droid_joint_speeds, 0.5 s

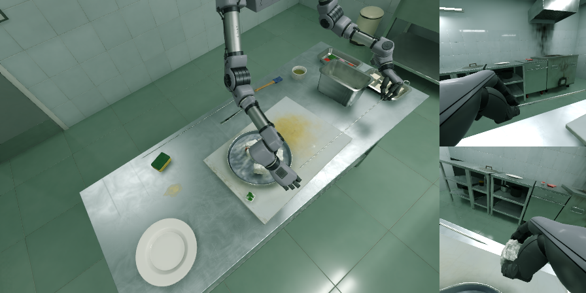R joints 26 20 55 51 -53 -18, 592 -371 142, -1 39 -92, 100 2 0, 41, tips 15 18 124, 23 74 126, 5 74 125, -13 68 122, -33 69 109. L joints 13 18 70 77 -40 -32, 587 276 164, 28 -59 -76, -94 0 -34, 0, tips 15 -39 124, 21 -50 125, 5 -47 124, -12 -43 56, -28 -41 51. Torso joints 731. Base. Camera 811 -794 1061, -49 25 -83, 59 80 -11

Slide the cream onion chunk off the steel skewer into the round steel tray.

[-0.64, 0.27, 0.72, 0.17, 0.04, 0.26, 0.72, 0.000, 0.000, 0.000, 0.000, 0.000, 0.000, 0.000, 0.000, 0.000, 0.000, 0.000, 0.000, 0.000, 0.000, 0.000, 0.00, 0.00, 0.00, 0.01, 0.00, -0.01, 1.00, 0.000, 0.000, 0.000, 0.000, 0.000, 0.000, 0.000, 0.000, 0.000, 0.000, 0.000, 0.000, 0.000, 0.000, 0.000, 0.000, 0.000, 0.000, 0.000]
